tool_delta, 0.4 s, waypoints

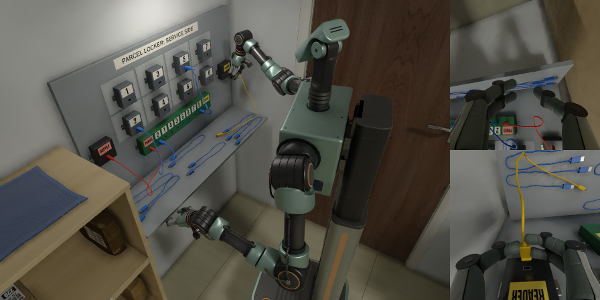R 18 777 1613, -20 97 16, -60 1 -80, 7, tips 0 -14 129, 12 7 130, -12 14 130. L -244 972 809, -57 59 57, -77 -14 -63, 26, tips 0 22 145, 12 -22 147, -12 -21 146. Base. Camera 1849, -3 62 78, 100 5 0

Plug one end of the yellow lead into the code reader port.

R483499502496502500493t500520485i500484489m500482490 L500500500500500500500t500500500i500500500m500500500 B500500500
